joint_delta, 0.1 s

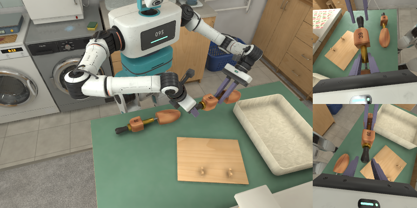R joints 98 44 -92 99 -66 66 -36, 478 -72 1018, 2 52 -85, 100 -4 0, 50. L joints 50 39 -36 97 -87 87 -49, 485 101 980, 1 -68 -73, -100 3 -5, 23. Torso joints 370. Base. Camera 851 -545 1687, -54 41 -74, 60 80 0

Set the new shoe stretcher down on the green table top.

R501525506506507514483500 L498502503502503498499477 B500500500
